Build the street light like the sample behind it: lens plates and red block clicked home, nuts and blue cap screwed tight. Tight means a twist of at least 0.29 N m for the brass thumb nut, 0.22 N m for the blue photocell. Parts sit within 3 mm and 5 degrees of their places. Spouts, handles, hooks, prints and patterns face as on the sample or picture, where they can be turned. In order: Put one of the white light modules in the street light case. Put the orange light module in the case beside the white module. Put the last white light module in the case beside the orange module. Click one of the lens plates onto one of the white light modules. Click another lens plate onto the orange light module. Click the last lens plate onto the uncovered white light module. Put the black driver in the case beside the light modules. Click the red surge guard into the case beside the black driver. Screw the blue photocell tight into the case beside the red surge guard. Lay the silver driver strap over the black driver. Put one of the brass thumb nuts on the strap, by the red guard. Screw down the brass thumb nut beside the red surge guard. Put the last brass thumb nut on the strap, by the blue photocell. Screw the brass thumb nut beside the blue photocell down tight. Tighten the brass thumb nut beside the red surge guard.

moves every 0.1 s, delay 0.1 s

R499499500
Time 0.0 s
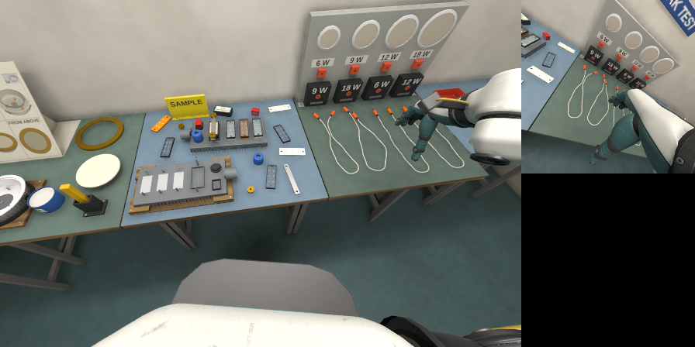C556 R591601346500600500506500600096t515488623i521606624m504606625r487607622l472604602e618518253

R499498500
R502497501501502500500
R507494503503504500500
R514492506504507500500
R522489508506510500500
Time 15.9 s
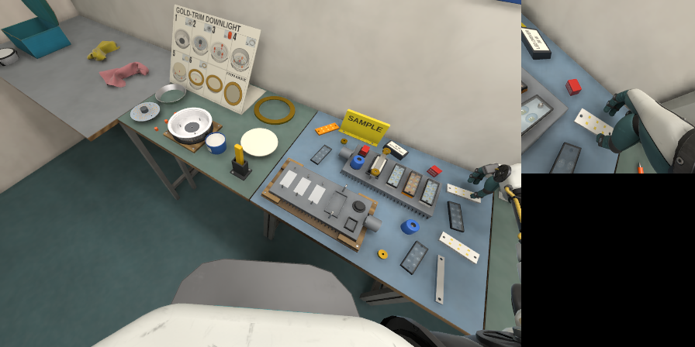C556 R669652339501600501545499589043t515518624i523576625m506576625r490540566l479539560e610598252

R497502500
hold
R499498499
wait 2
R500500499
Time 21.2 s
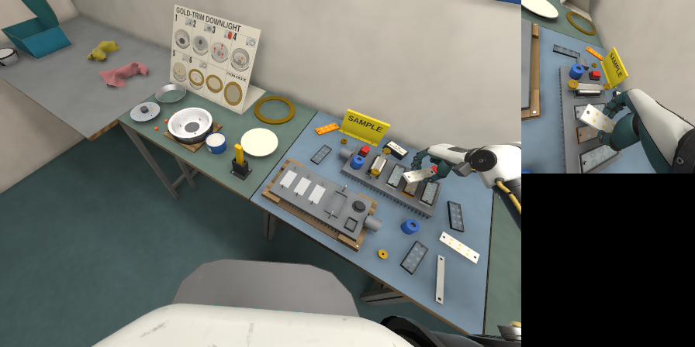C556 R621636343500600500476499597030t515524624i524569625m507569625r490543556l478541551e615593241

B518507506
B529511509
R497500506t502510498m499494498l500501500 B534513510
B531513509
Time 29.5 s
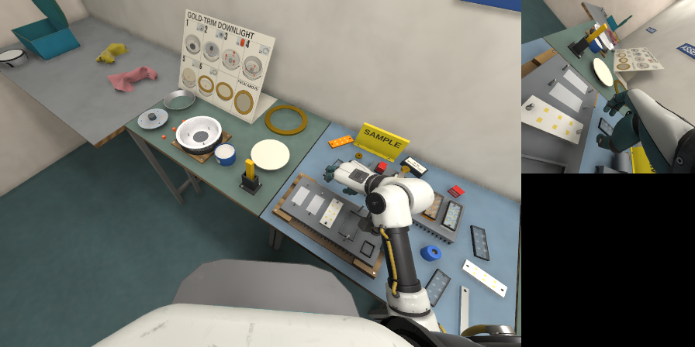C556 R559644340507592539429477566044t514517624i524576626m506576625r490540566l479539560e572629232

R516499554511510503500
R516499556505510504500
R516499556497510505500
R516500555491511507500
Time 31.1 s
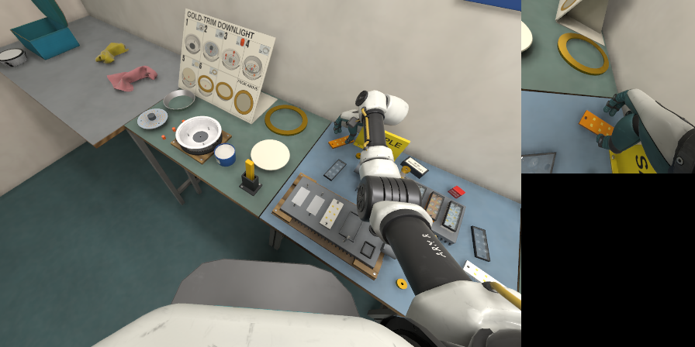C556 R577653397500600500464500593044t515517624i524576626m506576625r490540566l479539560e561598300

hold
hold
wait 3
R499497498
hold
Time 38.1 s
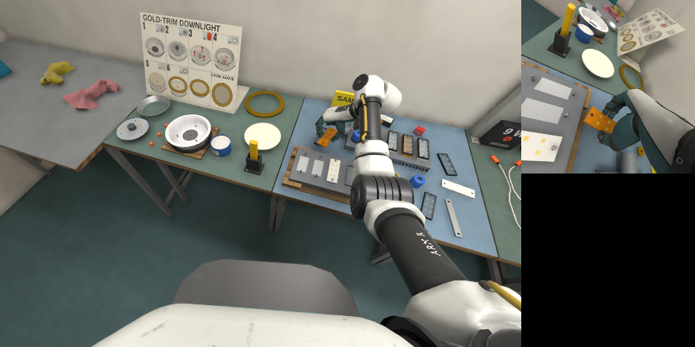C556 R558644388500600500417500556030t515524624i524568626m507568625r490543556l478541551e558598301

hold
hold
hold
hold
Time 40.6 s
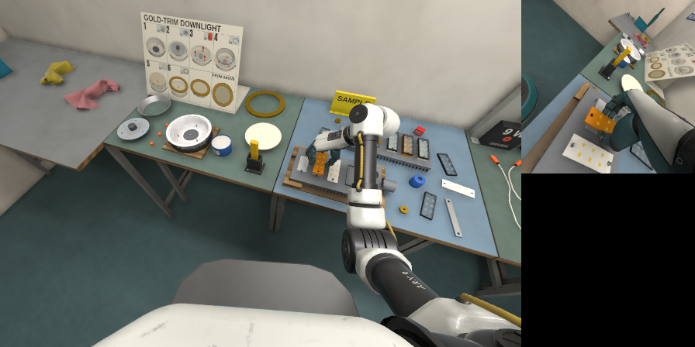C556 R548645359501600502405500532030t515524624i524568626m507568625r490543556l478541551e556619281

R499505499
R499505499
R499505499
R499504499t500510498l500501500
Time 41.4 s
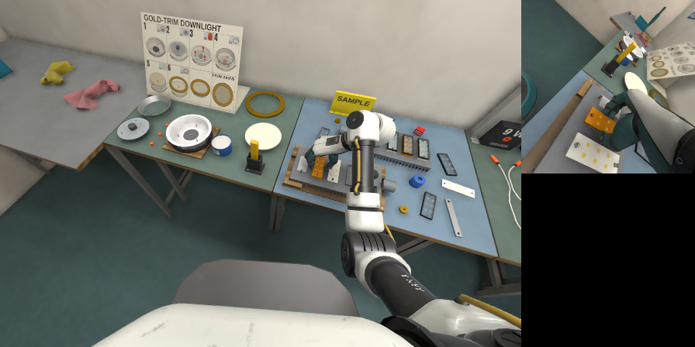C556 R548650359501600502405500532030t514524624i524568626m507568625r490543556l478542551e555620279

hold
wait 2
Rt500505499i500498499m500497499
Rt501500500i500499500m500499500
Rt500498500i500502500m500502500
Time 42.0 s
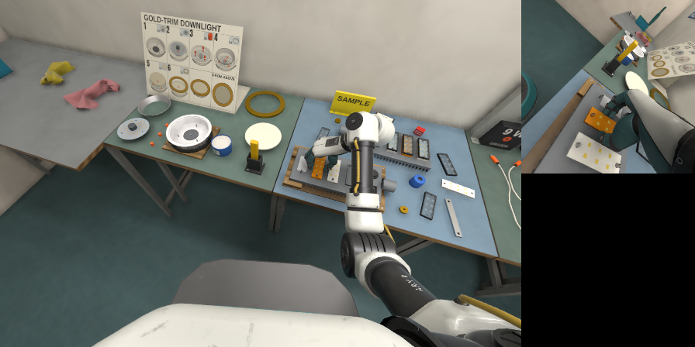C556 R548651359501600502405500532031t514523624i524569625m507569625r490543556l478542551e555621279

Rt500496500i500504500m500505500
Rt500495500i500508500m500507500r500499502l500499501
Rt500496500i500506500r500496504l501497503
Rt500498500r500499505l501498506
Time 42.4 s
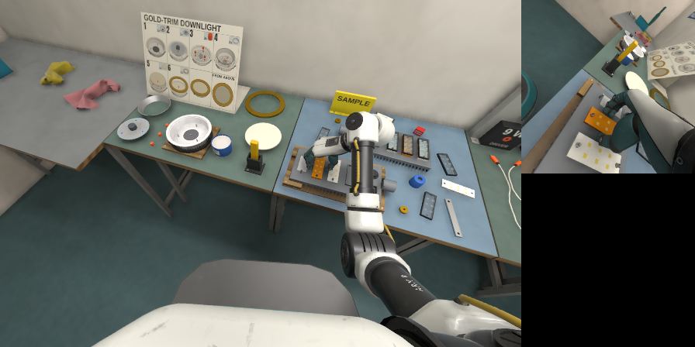C556 R548651359501600502405500532040t515519624i524574625m507574625r490542557l478542551e555621279

Rr500499503l500499504
Rr500501505l500500502
Rl500500502
Ri500499500
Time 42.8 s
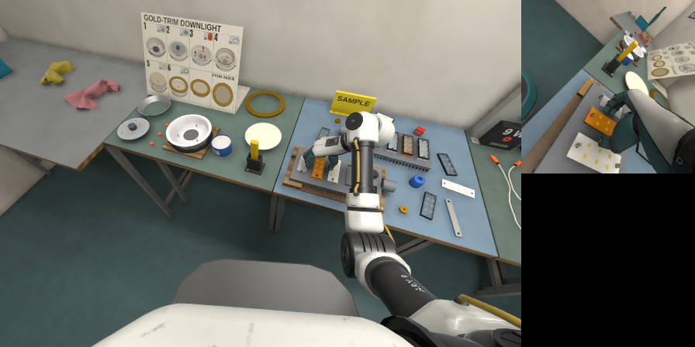C556 R548651359501600502405500532043t515518624i524576625m507576625r490541562l478540556e555621279

Rt501500500r500500502
Rl500500502
R500497499i500501500
R507488498500503500500r500499501
R518478497500508500500l501500501
R536474495500515500500t500499500
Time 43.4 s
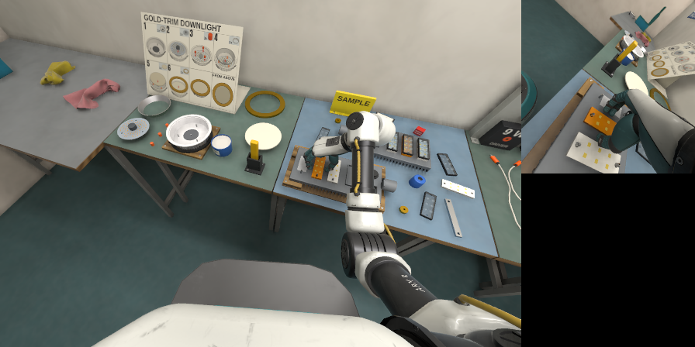C556 R549650359501600502406500533043t515518624i524576625m507576625r490541565l478540559e556621279

R550477492500521500500
R559482491500525500500
R561486491499526500500l500499500
R561489491499526500500
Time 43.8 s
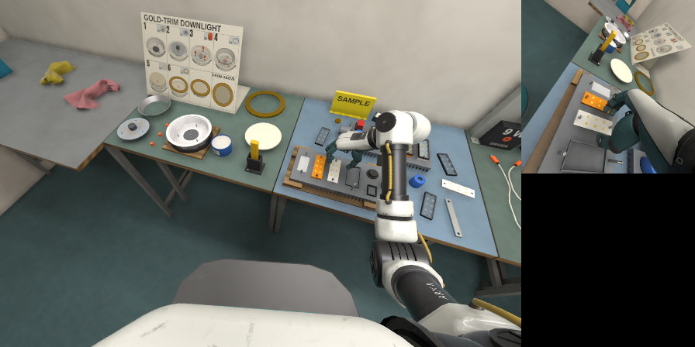C556 R567642357502600502417500556043t515518624i524576625m507576625r490540566l479540560e572620272

R561491491500526500500
R561493491501526500500
R561495491500526500500
R561497491500526500500
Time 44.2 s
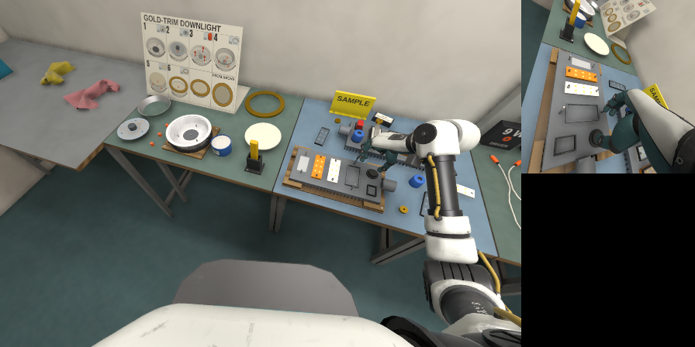C556 R591639354501600501441500581044t515517624i524576625m507576625r490540566l479539560e592614261

R561498492500526500500
R561500491500526500500
R562501491500527500500
R561502491500526499500
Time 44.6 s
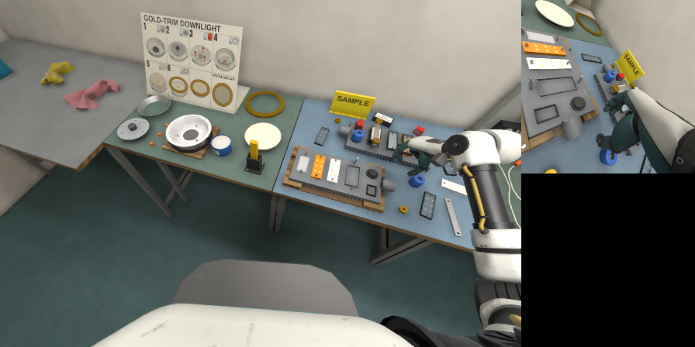C556 R615638351501600500473500596044t515517624i524576625m507576625r490540566l479539560e604605252

R561504492500526499500
R561506492501526499500
R561508491501526500500
R559512491500525500500
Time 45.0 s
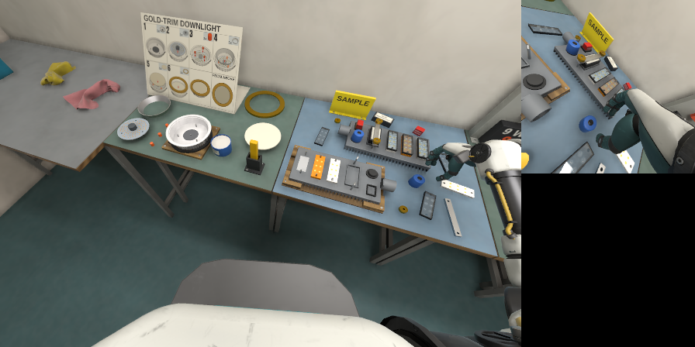C556 R639640348500600500509500600044t515517624i524576625m507576625r490540566l479539560e610599249

R557516492500524500500
R545520494500520499500
R532520495500515499500
R517518497500508499500
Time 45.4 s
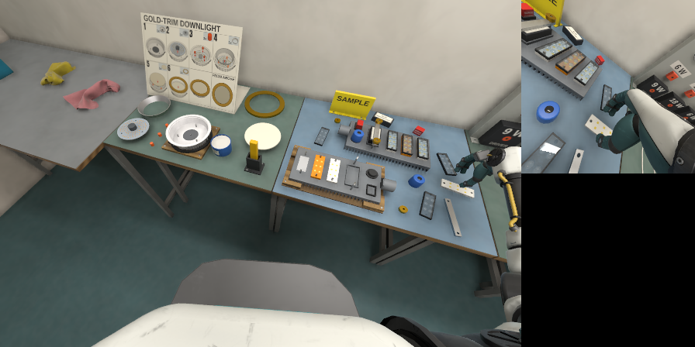C556 R662647345499600500540500592044t515517624i524576625m507576625r490540566l479539560e608599255

R507513498500504499500
R500507499
hold
hold
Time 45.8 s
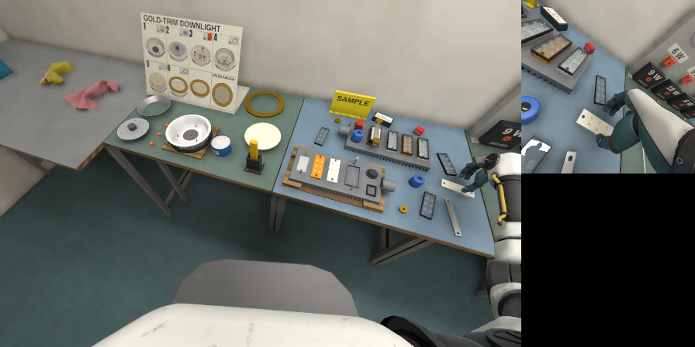C556 R667653344500600500547500588044t515517624i524576625m507576625r490540566l479539560e606600259

hold
hold
R499499499
R499502499
R498506499
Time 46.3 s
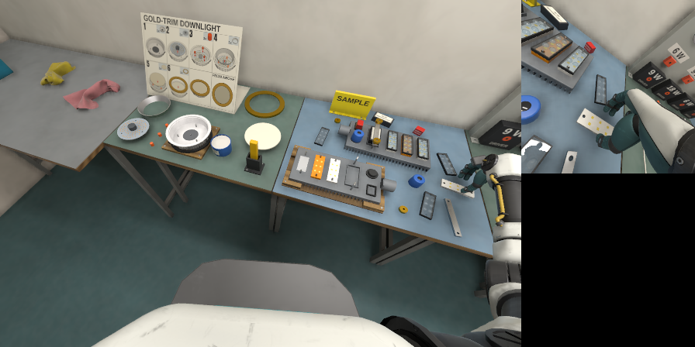C556 R667653344500600500547500588044t515517624i524576625m507576625r490540566l479539560e606600259

R498509499
R498511499
R498511499
R498507499
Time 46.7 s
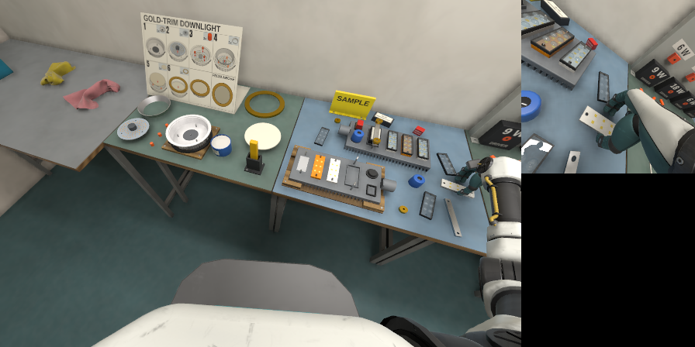C556 R667658344500600500547500588044t515517624i524576625m507576625r490540566l479539560e605601261

R499503499
R499500499
hold
hold
hold
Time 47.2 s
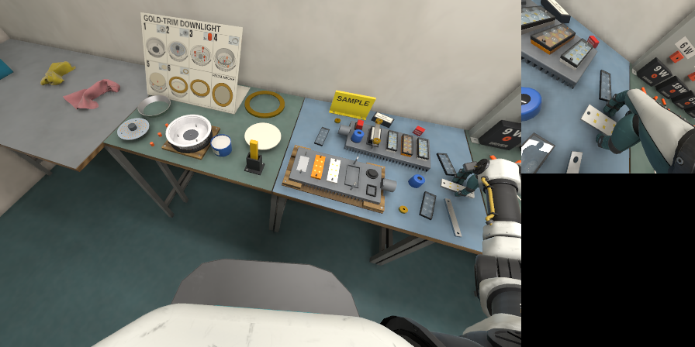C556 R667660344500600500547500588043t515517624i524576625m507576625r490540566l479539560e604601262

Rt500505500i500495500m500495500
hold
Ri500495500m500495500
Rt500504500i500494500m500495500
Rt500504500i500494500m500495500
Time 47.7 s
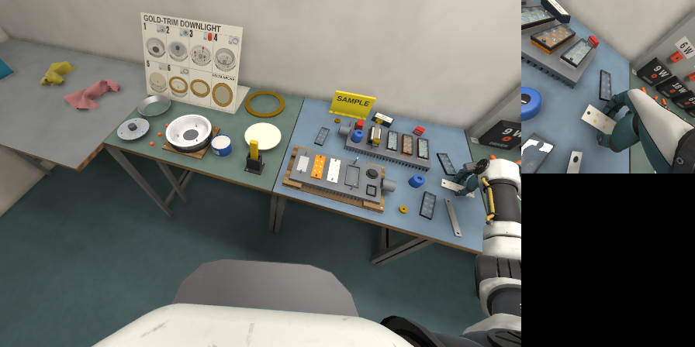C556 R667659344500600500547500588034t515521624i524572626m507570625r490540566l479539560e604601262

Ri500494500m500495500
Rt500499500i499494500m499500500
Rt500503499i499498499m499498499
Rt500508499i499496499m500497499r500500498l500501498
Rt501513497i499496498m500495498r500500497l501500497
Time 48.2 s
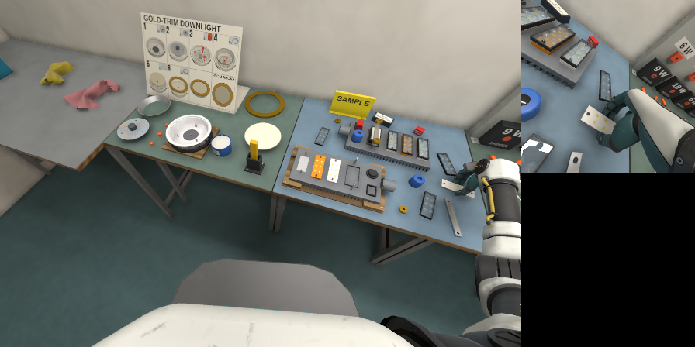C556 R667659344500600500547500588032t515521624i524568626m506568625r490540566l479539559e604601262

Rt501512498
Ri499495499m500495498r500500497l501501497
Rr500500497l501500497
Ri500494499
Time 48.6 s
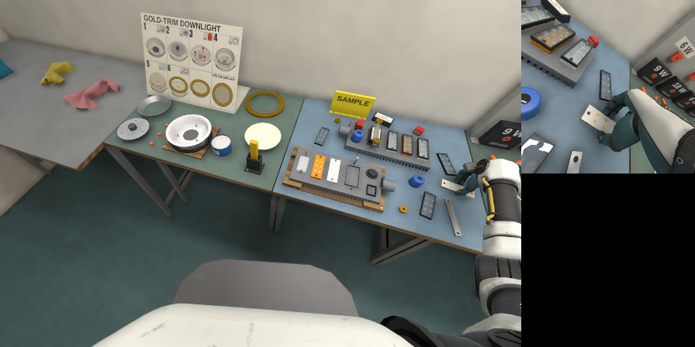C556 R667660344500600500547500588030t515523624i523568625m506568625r490540562l479540556e604601262

Rr500500497l500500498
hold
R496493499500499500500
R493481500500498500500r499501498l500501498
R484468502500494500500
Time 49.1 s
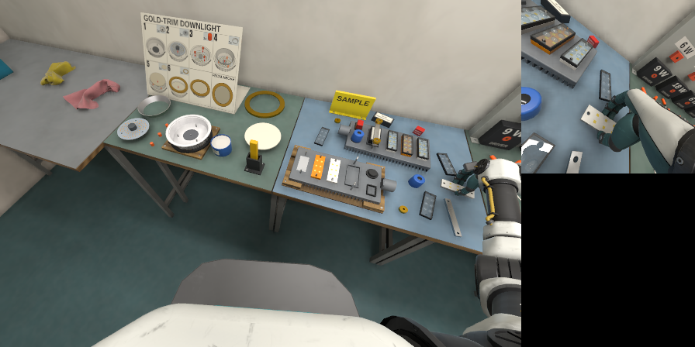C556 R667659344500600500547500589030t515523624i524567625m507567625r491540559l479540553e604601261

R471460504500490500500
R457462506500485500500i499495499r500501499l500501499
R449467507500481500500
R445473508500479500500
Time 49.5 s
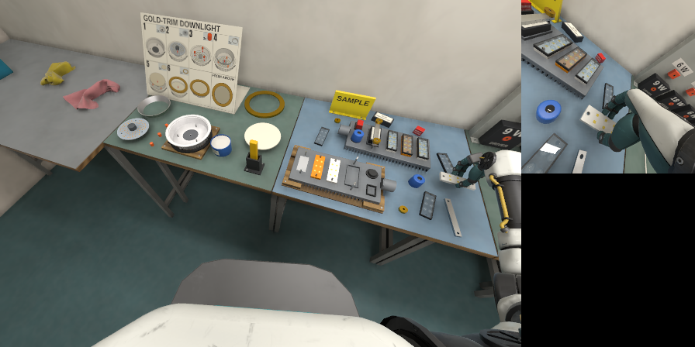C556 R657647346501600500535500593030t515523624i524567625m507567625r490541557l479541552e608600253

R442478509500478501500r500502499
R442482509500478501500
R440485509500477501500
R440487510500477500500
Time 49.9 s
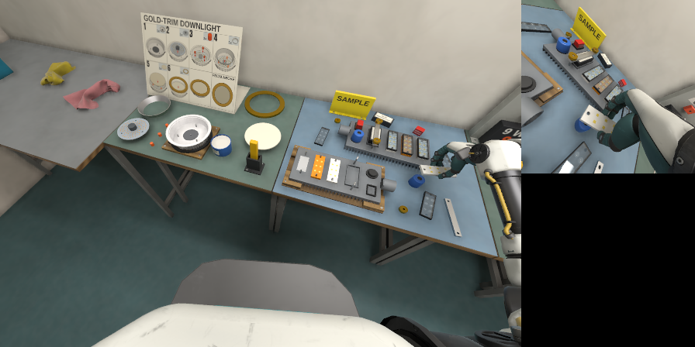C556 R636639349501600500508500600030t515523624i524568625m507567625r490543556l478541551e609600249

R440488510500478500500
R440490510500478501500
R440492509500477501500
R439494510500477501500
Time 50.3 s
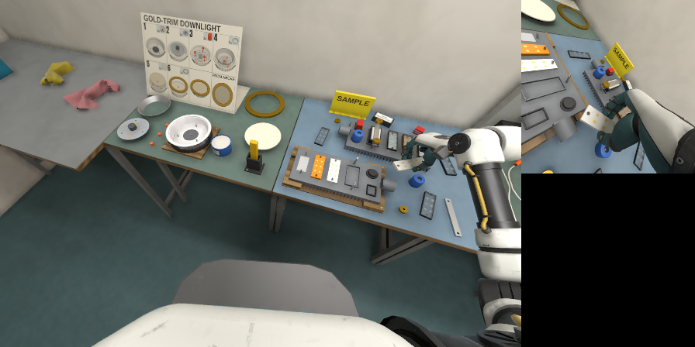C556 R613635353501600500478500598030t515523624i524568625m507567625r490543556l478541551e603606254

R441495510500478500500
R440496510500477500500
R440498509500477500500
R440499509500477500500
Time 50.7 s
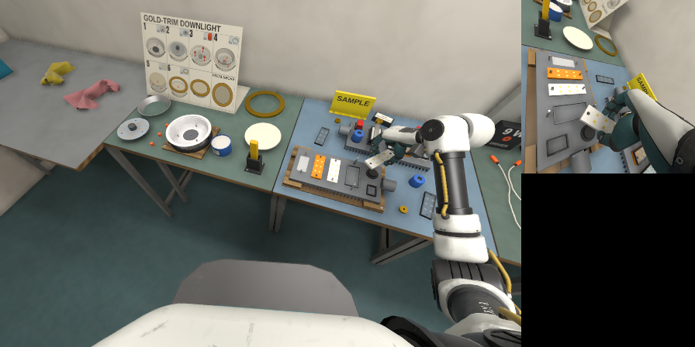C556 R590633357500600500449500586030t515523624i524568625m507567625r490543556l478541551e590613264

R440501509500478500500
R440502509500478500500
R440504509500478500500
R441506509500478500500
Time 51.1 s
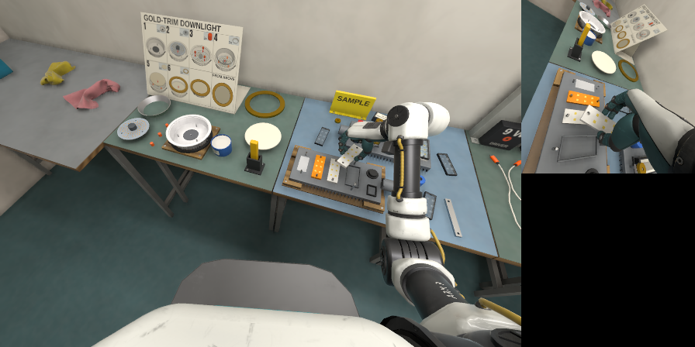C556 R567634360500600501425500567030t515523624i524568625m507567625r490543556l478541551e571618276

R442510509500478500500
R447513508500480500500
R456516506500483500500
R470516504500489500500
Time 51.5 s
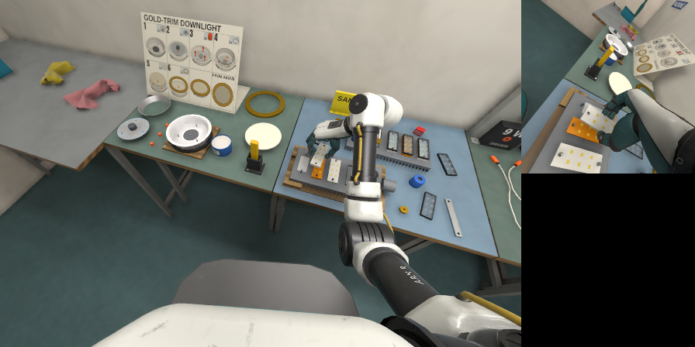C556 R543639364500600501408500539030t515523624i524568625m507567625r490543556l478541551e549617285

R483514501500494500500
R492509500
R498504499
hold
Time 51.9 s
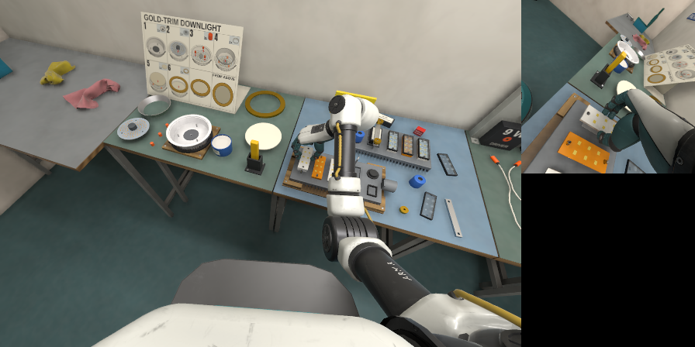C556 R537645365500600500405500532030t515523624i524568625m507567625r490543556l478541551e545616286

hold
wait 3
R498499499499499500500
R498501499
R498503499499499499500
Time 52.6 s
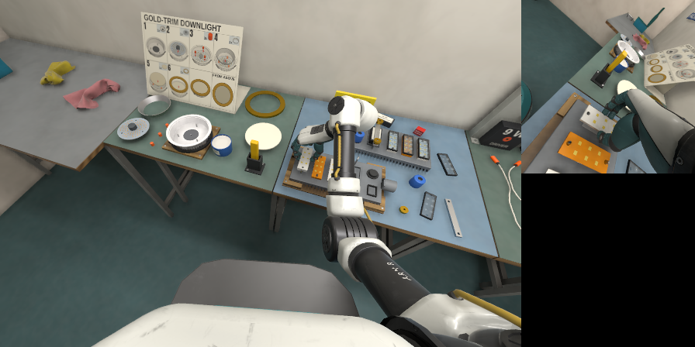C556 R536645365500600500405500532030t515523624i524568625m507567625r490543556l478541551e545616286

R499505499
R499505499
R499504499
R499504499
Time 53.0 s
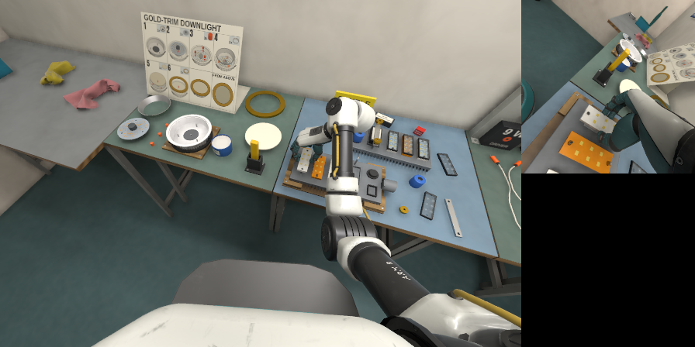C556 R536647365501600499405501531030t515523624i524568625m507567625r490543556l478541551e545616286

R499505499
R499505499
R499504499
R499503500
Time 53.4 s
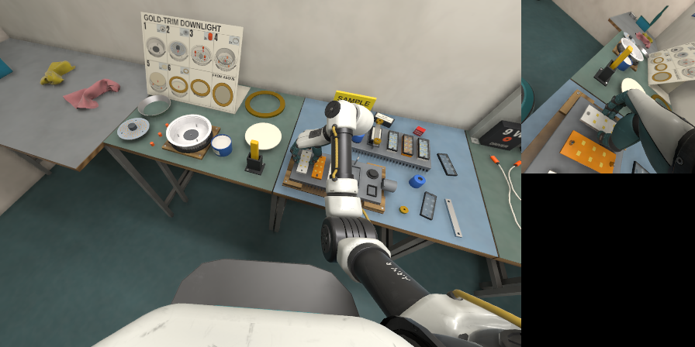C556 R536650365501600499405501531030t515523624i524568625m507567625r490543556l478541551e545616286

hold
hold
R499498499
hold
hold
